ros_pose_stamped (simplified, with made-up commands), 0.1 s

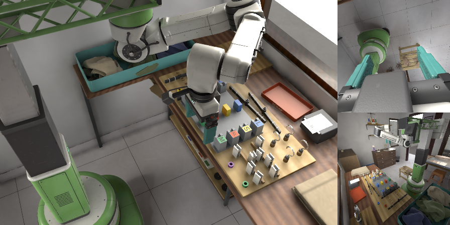R 378 -395 524, 0 0 -100, 0 -100 0, 94. Base. Camera 85 -889 1223, 25 61 -75, 92 -40 -2
pose: {position: {x: 0.3783, y: -0.3947, z: 0.5237}, orientation: {x: -1.000, y: 0.000, z: 0.000, w: 0.001}}
gripper: {position: 0.0940}
base: {forward: 0.0000, left: 0.0000, turn_left: 0.000}

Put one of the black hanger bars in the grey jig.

pose: {position: {x: 0.3779, y: -0.3939, z: 0.5241}, orientation: {x: -1.000, y: 0.000, z: 0.000, w: 0.000}}
base: {forward: 0.0296, left: -0.0339, turn_left: 0.017}
